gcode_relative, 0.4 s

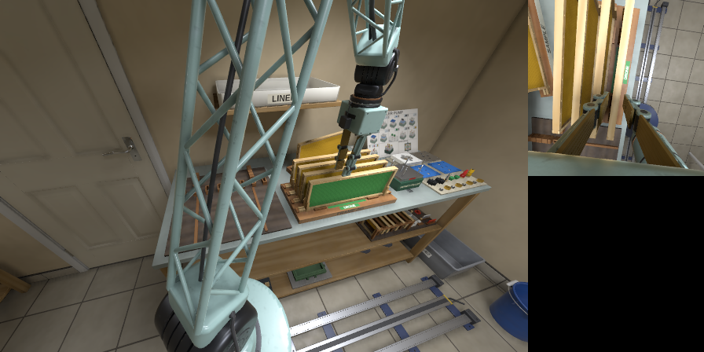R -502 -343 237, -1 -1 -100, 2 100 -1, 37. Base. Head -106 37. Camera -44 126 629, -22 -77 -60, -96 27 0

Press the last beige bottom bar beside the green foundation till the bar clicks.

G91 G1 X0.6 Y0.1 Z66.9 A0.0 B-0.2 C0.0 S105.7
